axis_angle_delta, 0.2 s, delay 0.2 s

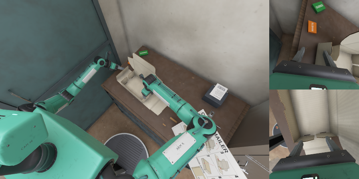R 573 -48 104, 3 10 -99, 97 -24 0, 82. L 689 296 85, 49 -41 -77, -22 -91 35, 66. Base. Camera 223 -278 1004, 32 34 -88, 51 -85 -14

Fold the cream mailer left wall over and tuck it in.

right position: 0.0 -0.2 -1.8; rotation: -0.54 0.74 -0.40 1.1; gripper: 8.4
left position: -1.6 -6.8 2.9; rotation: 0.17 -0.13 -0.98 0.4; gripper: 7.0
